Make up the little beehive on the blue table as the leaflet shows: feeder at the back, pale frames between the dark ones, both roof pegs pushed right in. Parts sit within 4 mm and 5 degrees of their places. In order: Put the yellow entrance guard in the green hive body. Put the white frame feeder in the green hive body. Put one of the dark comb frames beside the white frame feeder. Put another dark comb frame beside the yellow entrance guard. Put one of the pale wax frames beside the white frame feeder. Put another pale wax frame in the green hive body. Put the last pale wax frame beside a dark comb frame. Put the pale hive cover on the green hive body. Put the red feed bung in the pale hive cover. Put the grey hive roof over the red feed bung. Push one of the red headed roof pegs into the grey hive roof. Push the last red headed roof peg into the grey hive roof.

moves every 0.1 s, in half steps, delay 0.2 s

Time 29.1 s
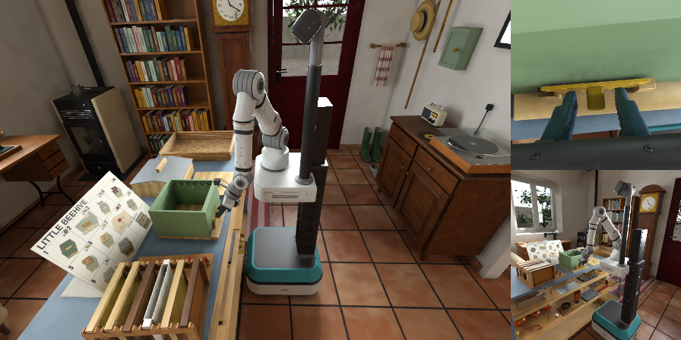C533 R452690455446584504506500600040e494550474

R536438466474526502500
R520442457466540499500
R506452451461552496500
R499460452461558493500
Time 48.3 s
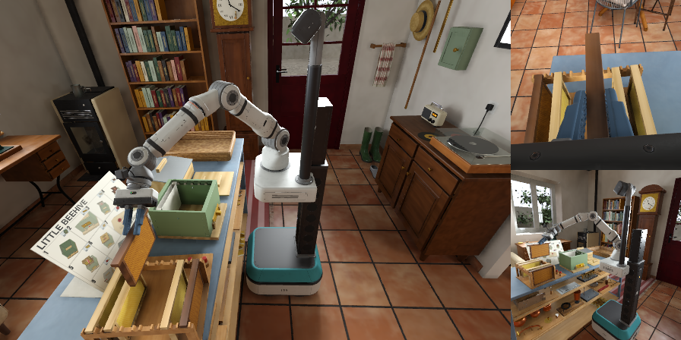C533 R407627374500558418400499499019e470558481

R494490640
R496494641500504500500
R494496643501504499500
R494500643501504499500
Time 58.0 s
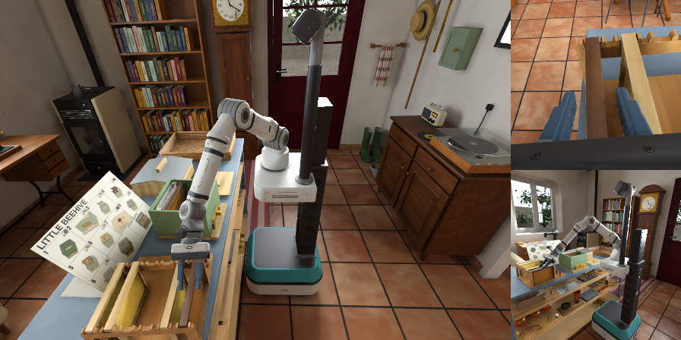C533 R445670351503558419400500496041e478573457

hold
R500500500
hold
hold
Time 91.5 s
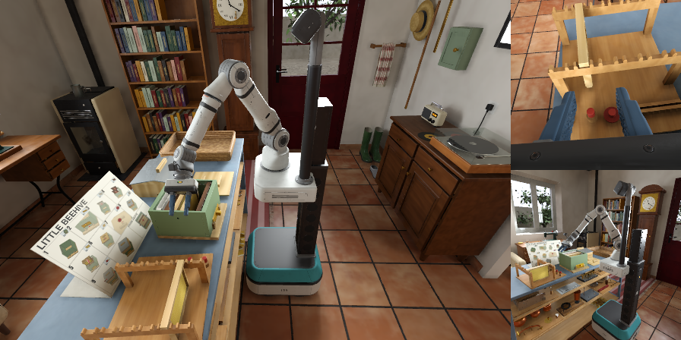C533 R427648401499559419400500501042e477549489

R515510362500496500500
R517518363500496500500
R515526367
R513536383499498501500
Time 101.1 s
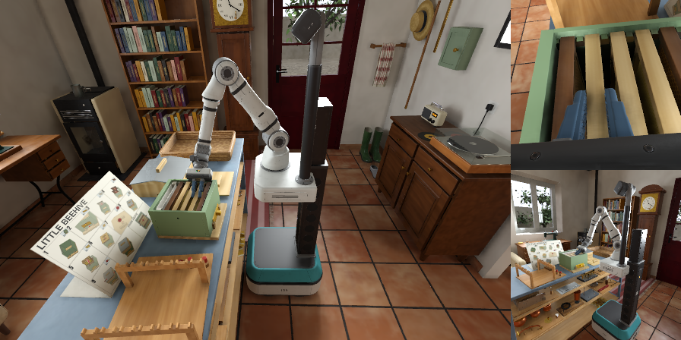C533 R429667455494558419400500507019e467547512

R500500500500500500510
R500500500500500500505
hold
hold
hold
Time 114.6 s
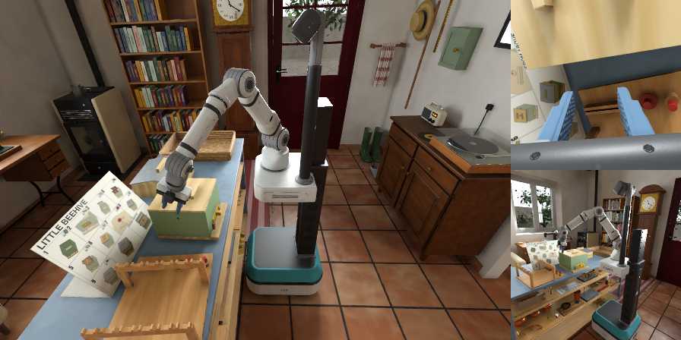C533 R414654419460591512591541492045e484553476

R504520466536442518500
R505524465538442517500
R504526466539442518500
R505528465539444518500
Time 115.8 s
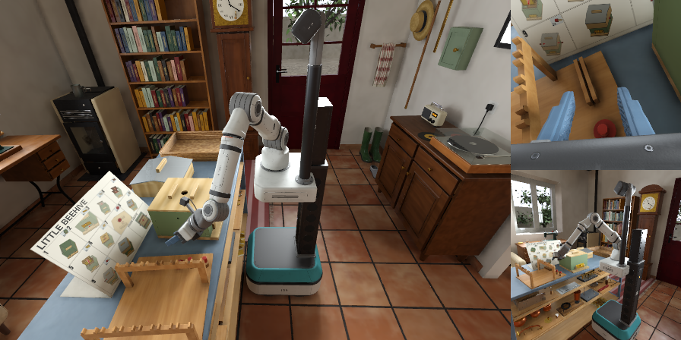C533 R417673398420561501512514598045e489571453

R502556493511488503500
R500532500
hold
R500500500
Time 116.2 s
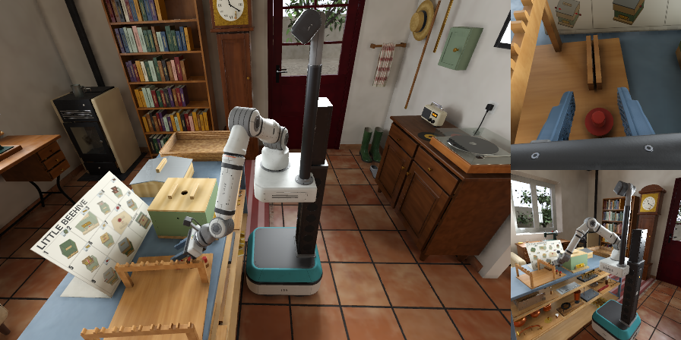C533 R418686394418557497496499600045e487579448

hold
hold
R500512500
R500524500499500499500
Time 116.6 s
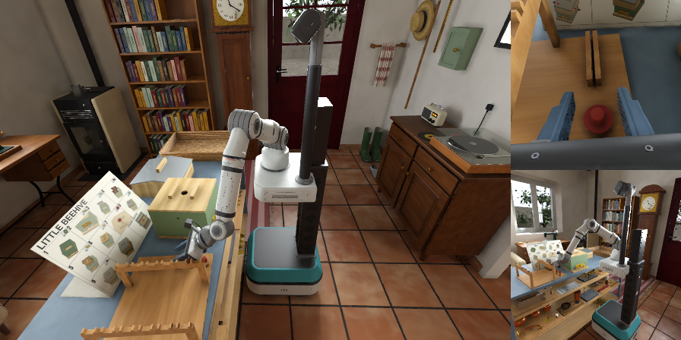C533 R418687394418557497496499600045e487580448

R500534500
R497536500
R499536501
R500530500
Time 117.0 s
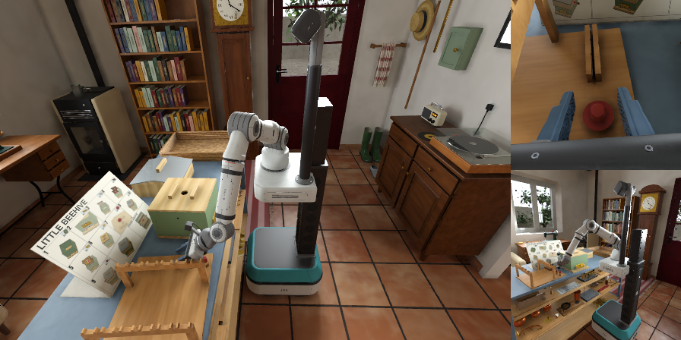C533 R418692394418558497496500600045e486583446

hold
R501510501500498500460
R500508500501498501460
R500508500500500503460
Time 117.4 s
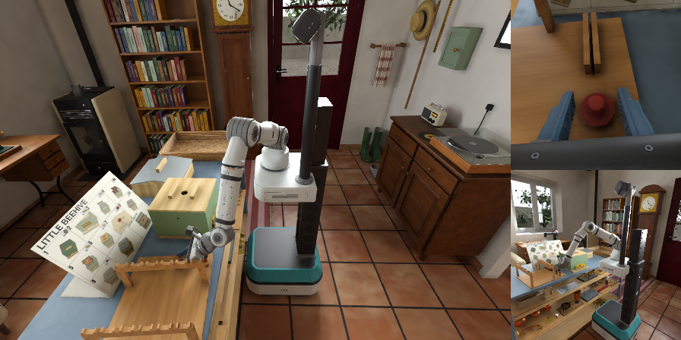C533 R418696394419559496496500600045e485585445

hold
R501506501501500504464
hold
hold
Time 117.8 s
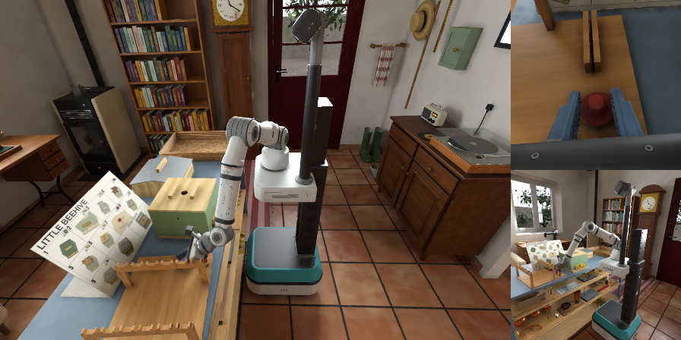C533 R417696394420559496495501600022e485585445

hold
hold
hold
R500490500
R499472501
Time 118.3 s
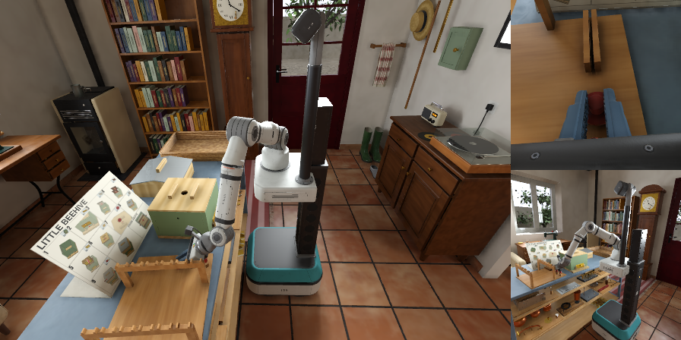C533 R418696394420559496495500600016e485585445

R500442503
R501418510
R501394524500502500500
R497386544500504500500
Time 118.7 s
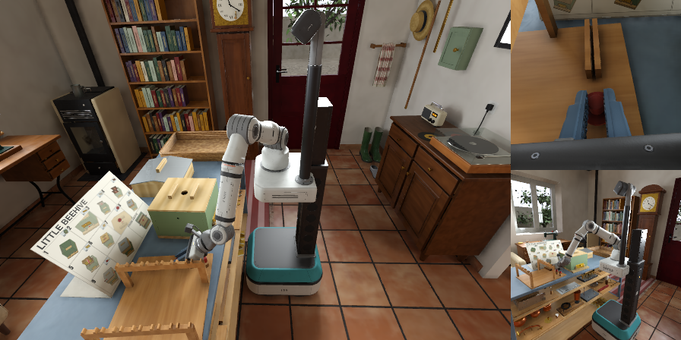C533 R418689394418558496495500600016e487579448

R497384564500504500500
R496390578500504500500
R496398589501506499500
R496406597501506499500
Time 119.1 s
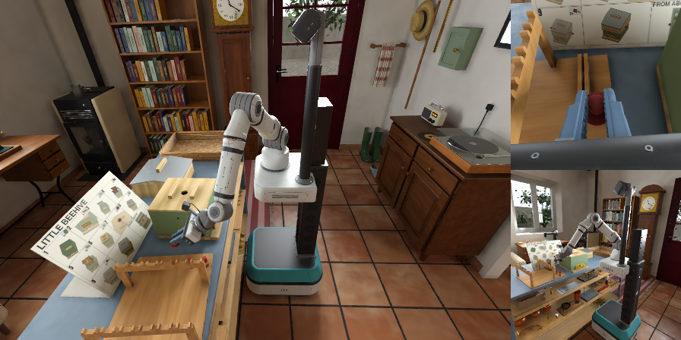C533 R417667404418558497496500600016e491560463

R497414605500506500500
R495422612500506500500
R495432617501508499500
R494446621501508499500
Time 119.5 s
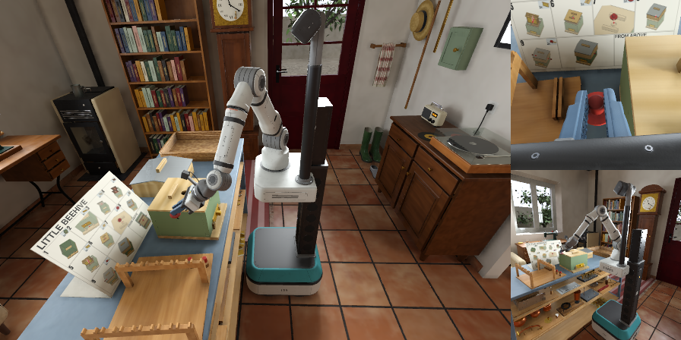C533 R417648423419558500500500600016e495545482

R494470621500508500500
R494496616500508500500
R495534588
R494562555
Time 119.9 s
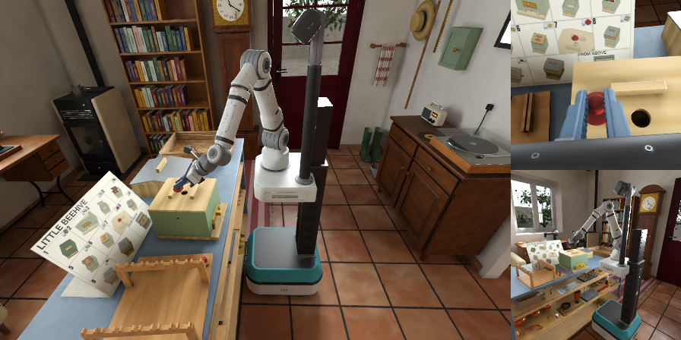C533 R416640447419558503504500600016e500537499

R496568525
R498554507
R501528501
hold
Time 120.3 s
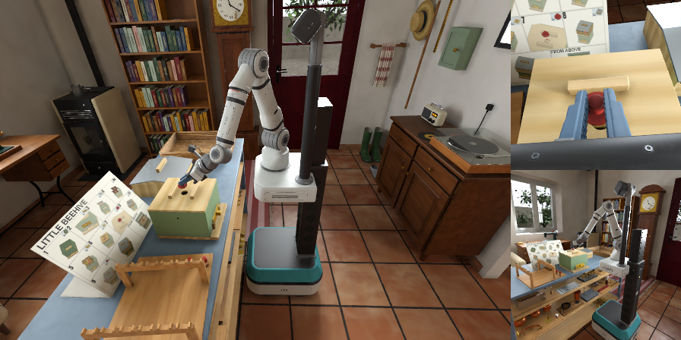C533 R415650458419559505506500600016e495540495

R500500500
hold
hold
R500500500
hold
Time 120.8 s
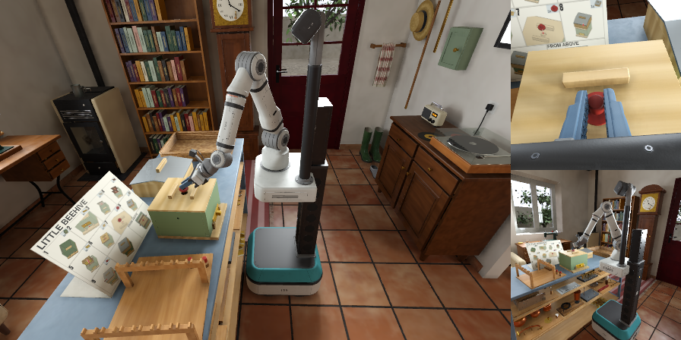C533 R415653458419559505506500600016e494540494

R500502500
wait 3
R500502500
R499506501500502497500
R499512501
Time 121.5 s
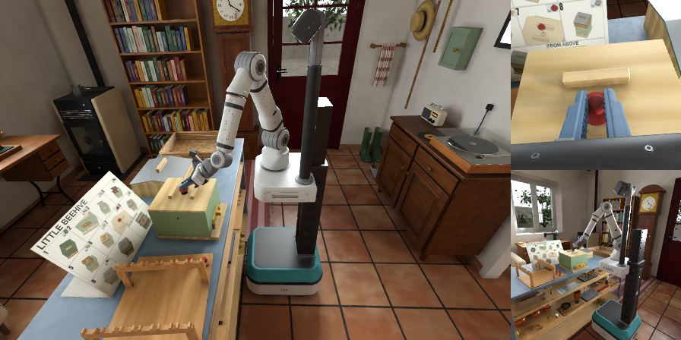C533 R415653458419559505506500600016e494540494

R499512501
R500512500
R500512500
R500514500
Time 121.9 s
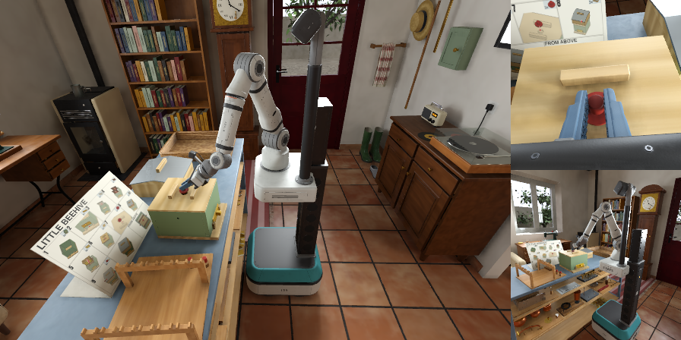C533 R415655458420560506507500600016e492541492

R500512500
R500508500
R500504500
hold
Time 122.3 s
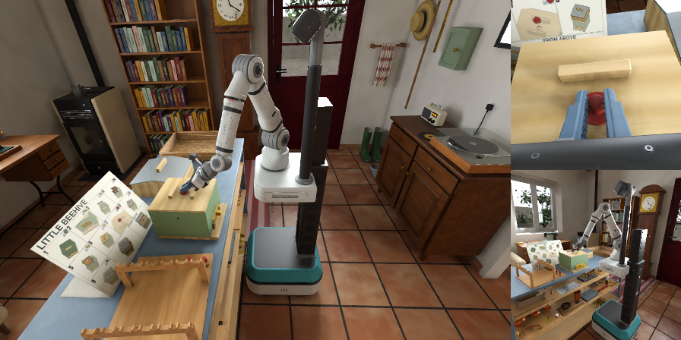C533 R415658458420560506507500600016e491542491

hold
R500502500500500500520
hold
hold
hold
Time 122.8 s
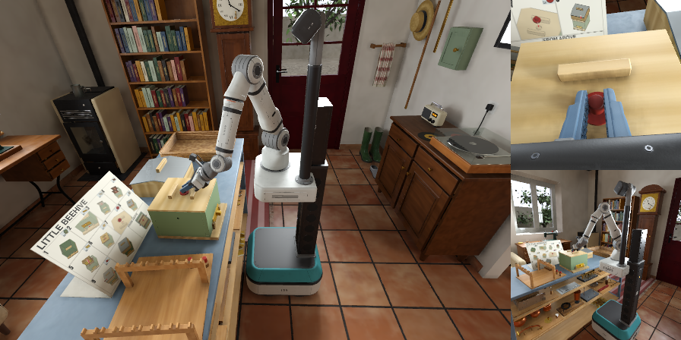C533 R415658458420559506507500600023e491543490

hold
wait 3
R500480500
R500462500499500499514
R498446507494506500500
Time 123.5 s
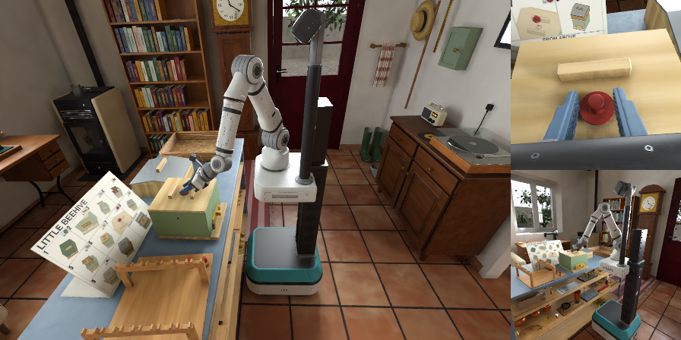C533 R415658458420560506507500600036e491542491

R492446515489516502500
R484456526479532504500
R478470535470546503500
R475482543467556503500
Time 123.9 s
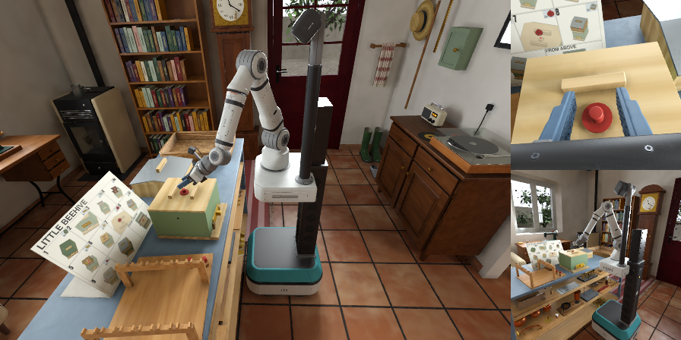C533 R414648459420559508514505599050e496538498

R473486547466560502500
R475490549466560502500
R476492547466560502500
R477496546467562503500
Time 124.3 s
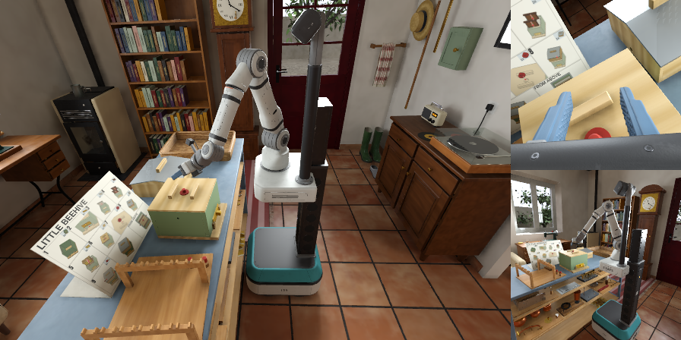C533 R408644468425562524549527583050e494538499

R476498545467562503500
R477498543469562505500
R477498543470562503500
R480500543470562503500
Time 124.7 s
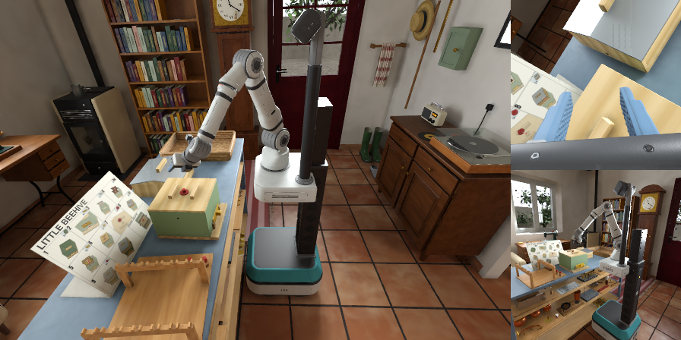C533 R404643477437568538577544547050e490540500

R479502542469562502500
R480502540470562503500
R480502538470564503500
R480504538470564503500
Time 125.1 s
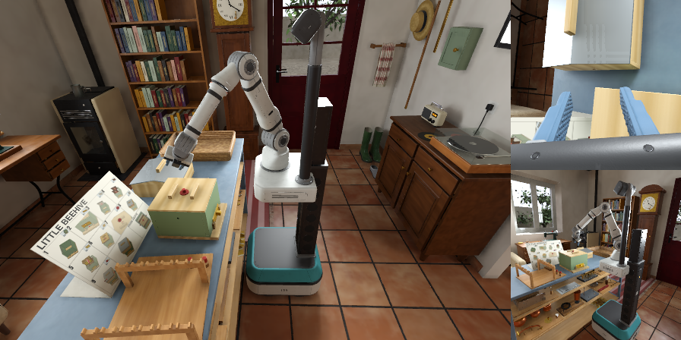C533 R399643487457577547586551495050e484541501

R480504538470564503500
R480504538472562502500
R479504533473562501500
R479504533473564501500
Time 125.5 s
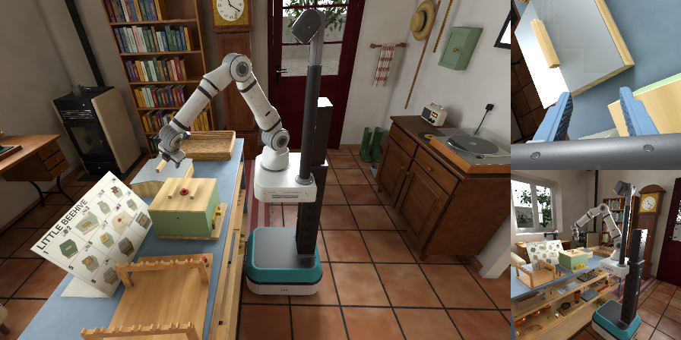C533 R395644493474585546574548453050e478543504

R479506533473564501500
R478506535473564501500
R478506535472564499500
R476506533472564496500
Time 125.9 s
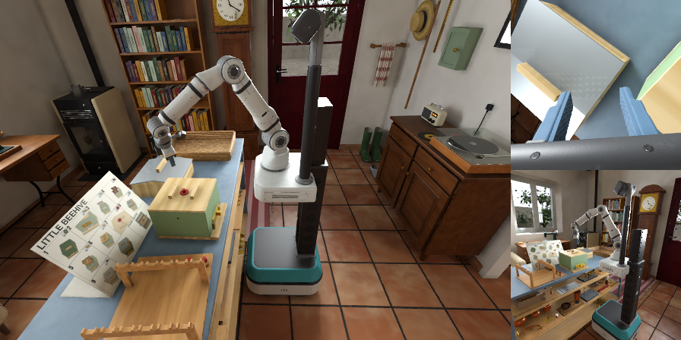C533 R391645500492593537545536418050e471546509

R478504532472562496500
R476506530473562495500
R476506530472562494500
R475506532471564492500
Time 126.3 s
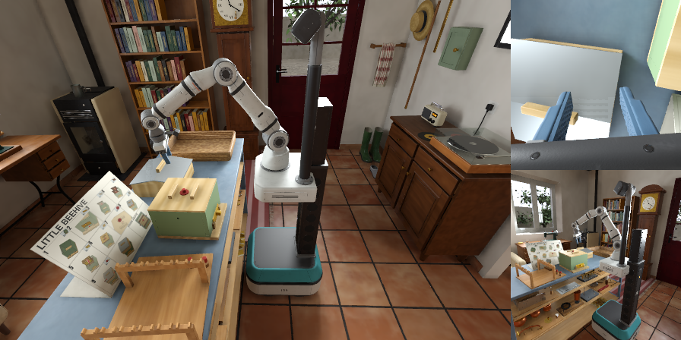C533 R387646507507598518505518402050e464549515

R472506532471562492500
R472506532471562489500
R471506530469560488500
R471508533468560486500
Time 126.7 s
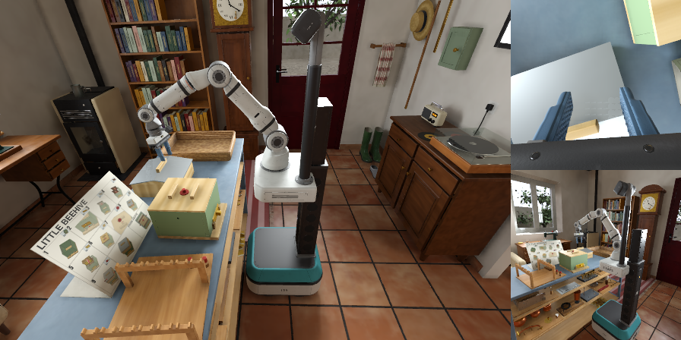C533 R381648513515599493463499407050e457554524

R471508533468560486500
R469506532466560485500
R468508533465558483500
R466508534464556482500
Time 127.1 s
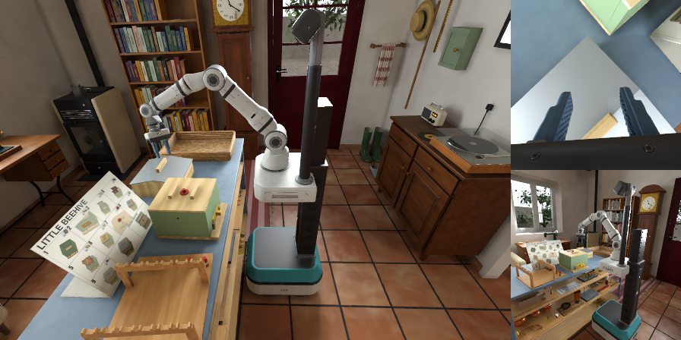C533 R375649519515593465427487433050e451559534

R465510536462554480500
R464512534460552478500
R465516536458550476500
R468522533461546476500
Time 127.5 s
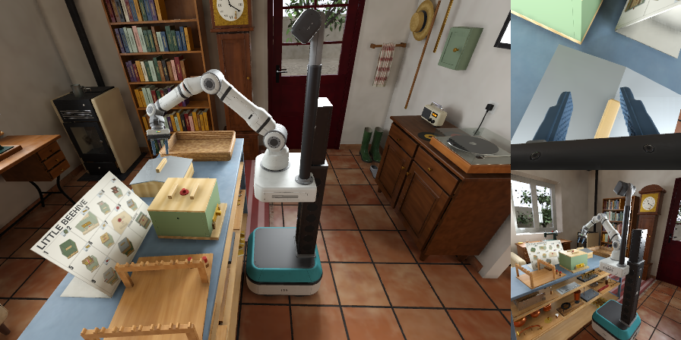C533 R369651526508579439406486469050e445567545

R472528529467538479500
R481536518478524485500
R490540510489512494500
R499528501496504498500
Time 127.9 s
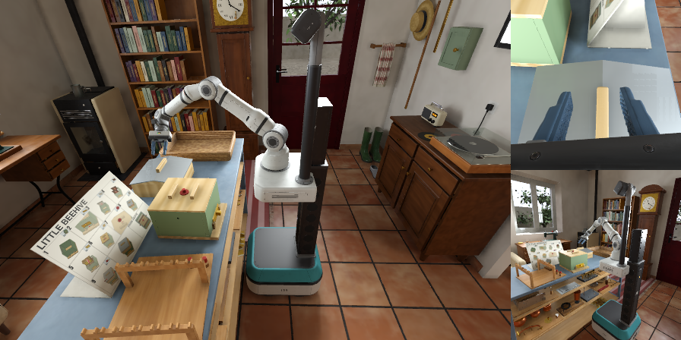C533 R362657533497559419400498502050e441577554

hold
hold
hold
hold
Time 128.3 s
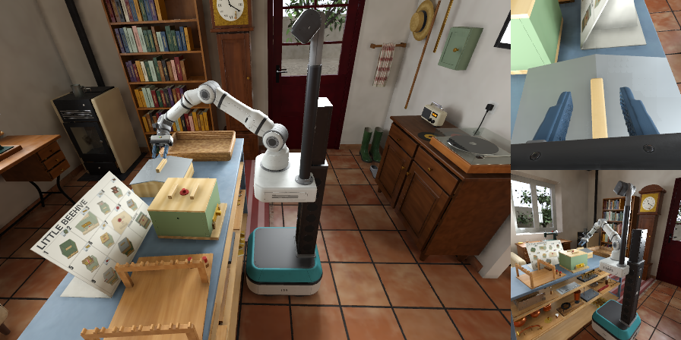C533 R362660533496558418400499504050e439579555

R500514500501500499500
R499532501
R497544500
R499544499
R501542499
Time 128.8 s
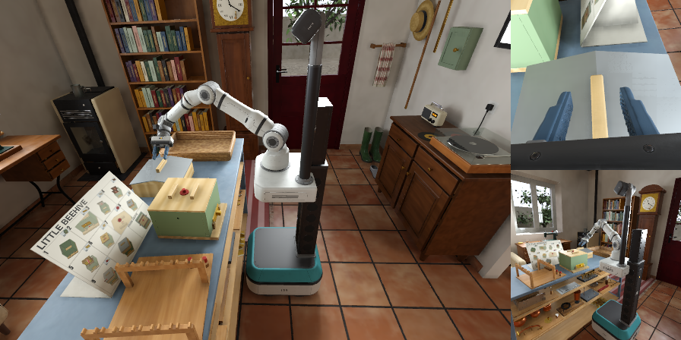C533 R361665533497558419400500504050e438582556

R501536499
R500522500
R500508500
hold
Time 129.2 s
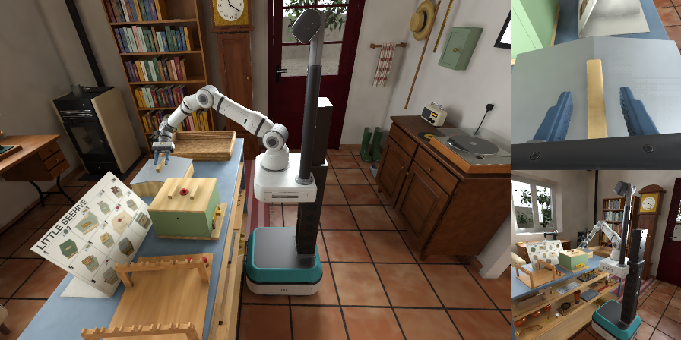C533 R361672533497558419400500504050e436586556

R501500501500500500460
R501500501500500500460
R500498500500500500460
R500498500500500500460
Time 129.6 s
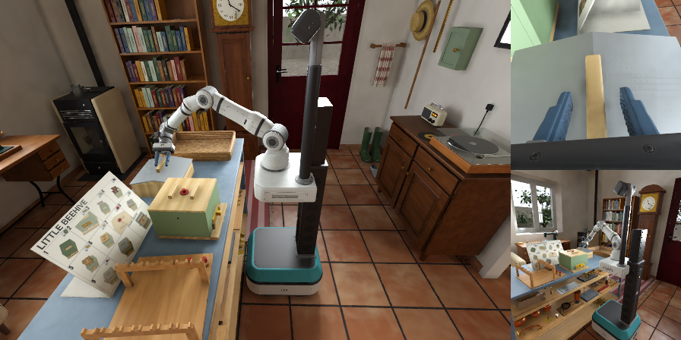C533 R361673533497558419400500504046e436586556

R500498500500500500462
hold
hold
hold
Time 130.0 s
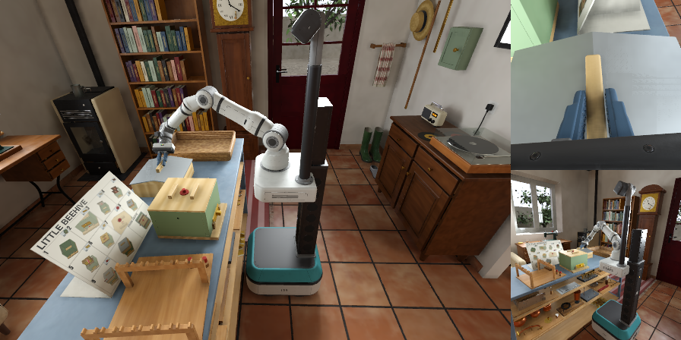C533 R361673533497558419400500504018e436586556

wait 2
R500482500
R501462499
R503428497
R507398496
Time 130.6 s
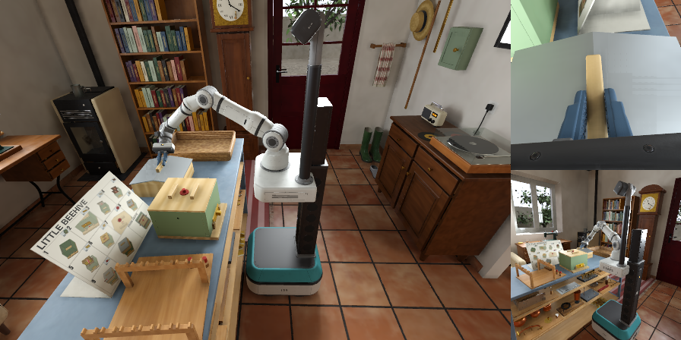C533 R361670533497558419400500504018e437584556

R510374488
R519362474
R530362458
R540366446499500501500
